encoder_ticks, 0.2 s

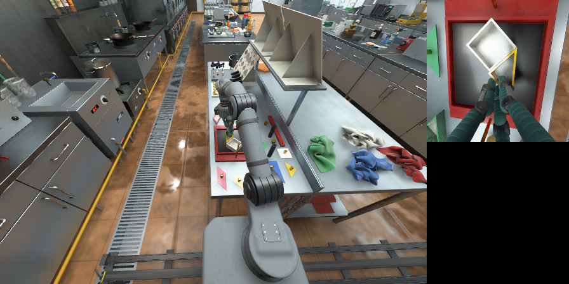R joints 1 -13 52 55 -39 100 -63, 644 43 881, -15 -17 -97, -71 71 -2, 8. Torso joints 679. Base. Camera 19 167 1511, 66 -2 -75, -3 -100 0
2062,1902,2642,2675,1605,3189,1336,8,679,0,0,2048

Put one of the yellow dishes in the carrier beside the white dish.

2069,1893,2647,2697,1623,3151,1357,2,679,0,0,2048
